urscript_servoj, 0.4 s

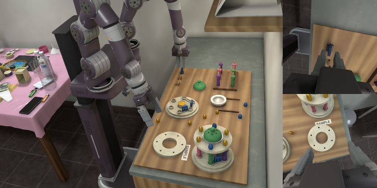R joints 22 -3 32 132 1 -5 -20, 348 -304 197, 37 -15 -92, -7 -99 13, 94. L joints 26 25 37 111 4 8 60, 325 315 70, 0 -1 -100, 100 0 0, 24. Torso joints 804. Base. Camera 673 -1109 944, -34 74 -58, 94 31 -14
servoj([0.3833, -0.0469, 0.5550, 2.3044, 0.0106, -0.0807, -0.3511]) # right
rq_move(0) # right
servoj([0.4520, 0.4293, 0.6397, 1.9399, 0.0715, 0.1329, 1.0454]) # left
rq_move(190) # left
set_torso([0.804])
set_base([0.000, 0.000, 0.0000])

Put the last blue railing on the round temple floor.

servoj([0.3836, -0.0472, 0.5551, 2.3046, 0.0095, -0.0809, -0.3502]) # right
servoj([0.4493, 0.4860, 0.6788, 1.8956, 0.1085, 0.0812, 1.0106]) # left
set_base([0.000, 0.000, -0.0001])
